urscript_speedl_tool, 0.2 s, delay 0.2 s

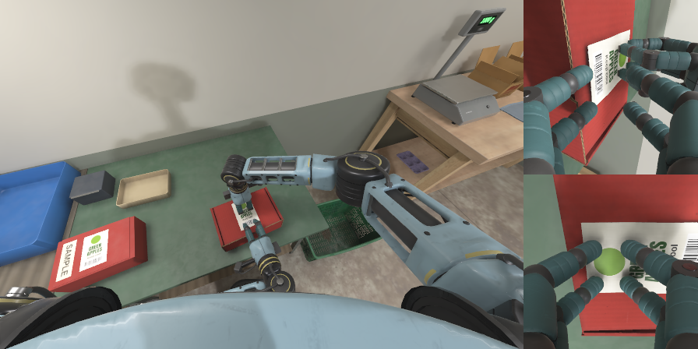R -75 612 291, -1 100 1, 41 1 -91, 15, tips 19 -15 131, 19 16 131, -19 16 131, -19 -15 131. L -33 592 191, -36 45 82, -18 -89 41, 27, tips 19 20 131, 19 -23 131, -19 -20 131, -19 20 131. Base. Head 0 55. Camera 712, 0 82 58, 100 0 0

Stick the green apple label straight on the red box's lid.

speedl(in_tool([0.000, 0.000, 0.000, 0.00, 0.00, 0.00]), a=5) # right
rq_move(210) # right
set_thumb([0.000, 0.000, 0.000]) # right
set_index([0.000, 0.000, 0.000]) # right
set_middle([0.000, -0.007, -0.002]) # right
set_ring([0.000, -0.005, 0.000]) # right
speedl(in_tool([0.000, 0.000, 0.000, 0.00, 0.00, 0.00]), a=5) # left
rq_move(197) # left
set_thumb([0.000, 0.000, 0.000]) # left
set_index([0.000, 0.005, 0.000]) # left
set_middle([0.000, 0.000, 0.000]) # left
set_ring([0.000, 0.000, 0.000]) # left
set_base([0.000, 0.000, 0.00])
set_head([0.00, 0.00])
